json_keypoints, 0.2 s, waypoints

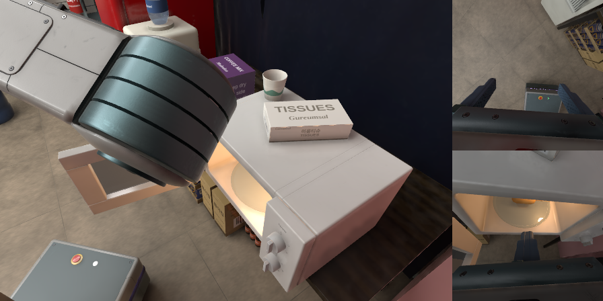R 260 -555 907, 37 -63 -68, -68 -69 26, 0. L 723 239 1010, 0 0 -100, 0 -100 0, 110. Camera -179 -728 1393, 71 17 -69, 22 -98 -2
{"right": {"points": [215.3, -480.1, 989.4, 266.7, -548.5, 904.7, 253.1, -562.2, 909.8]}, "left": {"points": [723.5, 238.8, 1129.7, 723.5, 174.0, 1009.5, 723.5, 304.0, 1009.8]}}

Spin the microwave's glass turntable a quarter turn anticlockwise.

{"right": {"points": [211.4, -499.6, 947.8, 277.2, -561.6, 868.3, 263.1, -575.7, 870.2]}, "left": {"points": [724.4, 239.2, 1129.2, 724.4, 174.3, 1009.1, 724.4, 304.3, 1009.3]}}
